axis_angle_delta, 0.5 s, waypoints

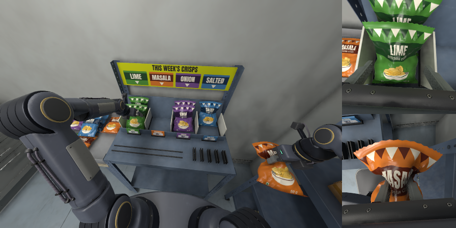R 293 -398 1077, 17 0 -99, 0 -100 0, 32. L 575 323 990, 55 -2 -83, -2 -100 1, 110. Base. Camera 53 8 1543, 71 7 -70, 10 -99 0

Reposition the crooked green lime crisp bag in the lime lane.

right position: 0.0 0.0 0.0; rotation: 0.98 -0.19 0.04 0.1; gripper: 2.9
left position: 4.6 -0.1 -4.8; rotation: 0.19 -0.72 -0.67 4.7
base: 0.0 0.0 0.0
